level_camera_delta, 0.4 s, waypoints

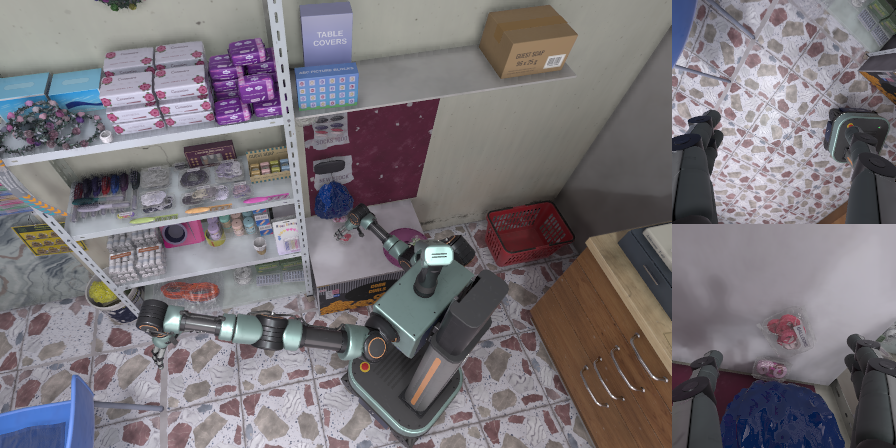R 62 1802 1213, -17 95 25, -84 -1 -55, 126, tips 0 -75 145, 12 74 146, -12 74 146. L -487 1311 452, 0 100 0, 70 0 71, 126, tips 0 75 145, 12 -74 147, -12 -74 147. Camera 2286, 0 82 57, 100 0 0

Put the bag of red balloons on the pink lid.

R490500502502496500500t500500500i500500501m500500501 L500500500500500500500
